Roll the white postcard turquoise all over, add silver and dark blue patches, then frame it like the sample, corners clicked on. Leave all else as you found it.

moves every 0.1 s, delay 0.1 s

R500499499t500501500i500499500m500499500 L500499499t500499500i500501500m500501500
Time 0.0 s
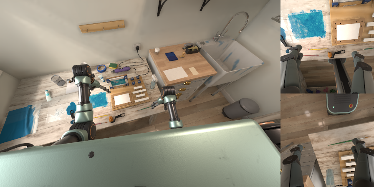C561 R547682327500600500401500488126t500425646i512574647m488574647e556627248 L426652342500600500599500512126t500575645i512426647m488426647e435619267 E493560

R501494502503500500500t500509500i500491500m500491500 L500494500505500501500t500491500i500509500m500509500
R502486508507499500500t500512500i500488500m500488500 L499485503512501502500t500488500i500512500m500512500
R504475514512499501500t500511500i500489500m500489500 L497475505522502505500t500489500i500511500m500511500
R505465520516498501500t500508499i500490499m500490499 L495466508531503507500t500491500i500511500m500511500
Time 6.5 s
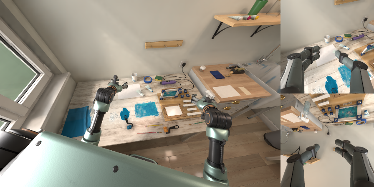C552 R601621340527548583404515522040t500471645i512528646m488528646e573628221 L469620374516548586596514475039t500529646i512472646m488472646e437628256 E514552

B490565481
B491562482
B491558483
B492553485
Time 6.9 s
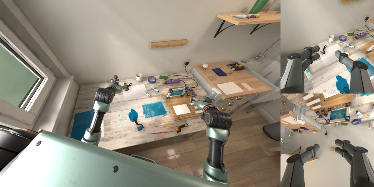C552 R601620340527548583404515522040t500471645i512528646m488528646e571628221 L469620374516548586596513475039t500529646i512472646m488472646e435628257 E514552

B492550485
B493545486
B493540488
B494535490
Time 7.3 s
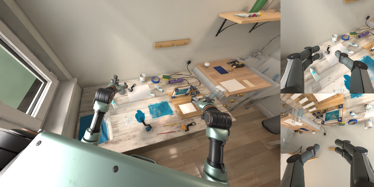C552 R601620340527548583404515522040t500471645i512528646m488528646e574628221 L469620374516548586596513475039t500529646i512472646m488472646e437628256 E514552

B495530491
B496524493
B497518495
B498512497
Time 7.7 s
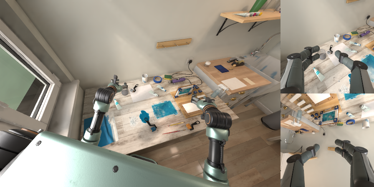C552 R601620340527548583404515522040t500471645i512528646m488528646e574628221 L469620373516548586596513475039t500529646i512472646m488472646e438628256 E514552

B499506498
hold
hold
hold
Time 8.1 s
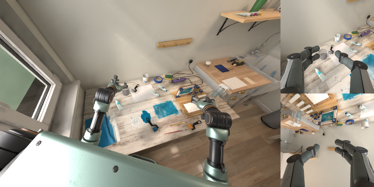C552 R601620340527548583404515522040t500471645i512528646m488528646e574628221 L469620373516548586596513475039t500529646i512472646m488472646e438628256 E514552

hold
hold
hold
hold
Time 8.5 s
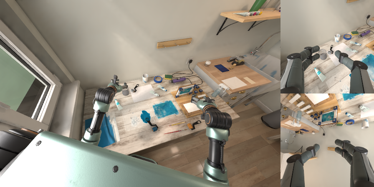C552 R601621340527548583404515522040t500471645i512528646m488528646e574628221 L469620373516548586596514475039t500529646i512472646m488472646e437628256 E514552

hold
hold
R500501499 L500501499
R500505499e500507501 L500506499e500507501
